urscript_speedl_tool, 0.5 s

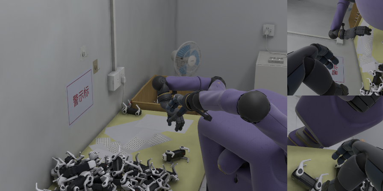R 128 853 1976, -1 100 -3, 51 -2 -86, 53, tips 16 5 105, 26 74 106, 7 74 106. L 99 686 1704, -65 72 25, 0 32 -95, 50, tips 17 -7 106, 26 -73 106, 7 -73 106. Camera 1778, 0 34 94, 100 1 0

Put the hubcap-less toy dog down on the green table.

halt
